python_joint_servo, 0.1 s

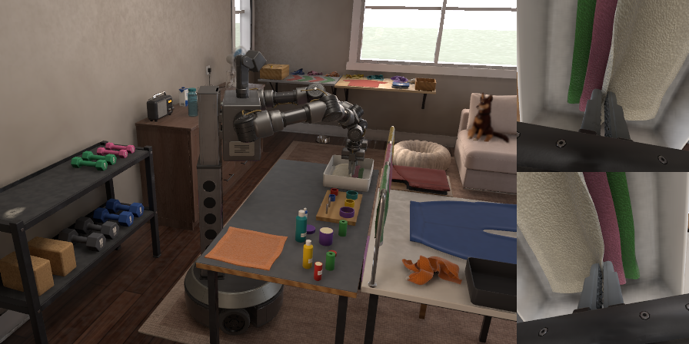R joints 104 -5 -128 66 -59 28 94, 607 -41 69, 0 0 -100, 94 -33 0, 4. L joints 101 -3 -131 51 -62 34 39, 660 110 68, 0 0 -100, -94 33 0, 7. Torso joints 652. Base. Camera 41 -2167 906, 4 93 -36, 100 -4 1
right.servo_j([1.824, -0.095, -2.232, 1.155, -1.021, 0.496, 1.645])
right.gripper.move(0.004)
left.servo_j([1.761, -0.051, -2.284, 0.896, -1.090, 0.585, 0.683])
left.gripper.move(0.007)
torso.move(0.652)
base.move(0.000, 0.000, 0.000)

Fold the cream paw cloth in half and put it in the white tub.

right.servo_j([1.805, -0.105, -2.253, 1.110, -1.013, 0.508, 1.619])
right.gripper.move(0.001)
left.servo_j([1.724, -0.089, -2.297, 0.791, -1.108, 0.610, 0.632])
left.gripper.move(0.008)
